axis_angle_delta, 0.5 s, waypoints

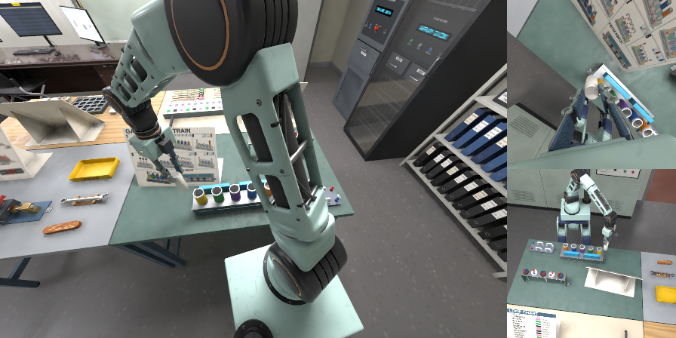R 416 286 272, -1 0 -100, 77 -64 -1, 33. Base. Head -16 52. Camera -8 114 754, 59 -17 -79, -28 -96 0

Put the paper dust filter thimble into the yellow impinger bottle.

position: 0.0 0.0 0.0; rotation: -0.52 0.86 0.00 0.1; gripper: 1.7
base: -1.6 -4.4 -0.1
head: 0.0 -0.1
